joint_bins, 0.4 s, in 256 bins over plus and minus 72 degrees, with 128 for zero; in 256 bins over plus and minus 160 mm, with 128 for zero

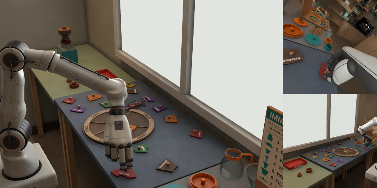R joints 28 2 116 -63 78 84, 409 -336 829, 1 0 -100, -42 -91 0, 17, tips 21 47 176, 34 85 178, 9 86 178, -14 57 94, -30 55 85. Torso joints 307. Base. Camera -115 -1390 1696, 45 78 -43, 87 -50 -1

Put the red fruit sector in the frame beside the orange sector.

128 130 130 128 124 132 15 128 131 128 128 124 128 128 124 128 128 128 128 128 128 128 128 128 128 128
